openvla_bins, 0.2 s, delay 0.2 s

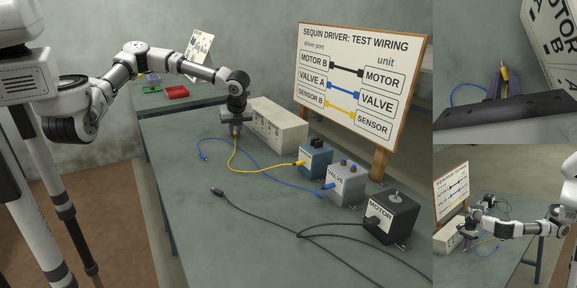R 70 -44 1057, 1 67 75, 99 -10 8, 16. Base. Camera 484, -6 -88 -48

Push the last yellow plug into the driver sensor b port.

128 128 128 128 128 128 0 128 128 128
